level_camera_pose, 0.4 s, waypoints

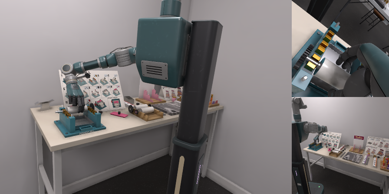R -344 326 933, 0 100 0, 64 0 -77, 51, tips 15 14 125, 24 80 126, 6 79 126, -10 41 62, -21 39 57. Base. Camera 1213, 2 24 97, 100 -9 0
R414582483500600500564500423051t500500500i500500500m500500500r500500500l500500500 B500500500

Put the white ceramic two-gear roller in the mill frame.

R414581483500600500564500423050i499500500r500499503l500500502
